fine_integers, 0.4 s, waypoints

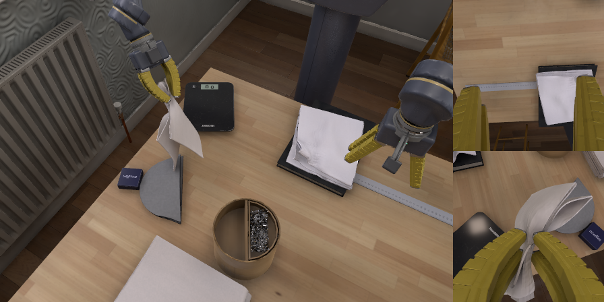R 529 -289 174, 23 58 -78, 92 -39 -2, 8. L 532 281 256, 0 0 -100, 5 -100 0, 110. Camera 1060 189 914, -50 -28 -82, -49 87 0
52901,-28933,17437,-22199,-14523,-7534,763,53233,28076,25640,31364,722,-10,11012

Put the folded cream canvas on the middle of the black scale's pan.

39287,-30275,16974,-17565,-19506,-5542,559,53240,28064,25643,31372,720,-11,11015
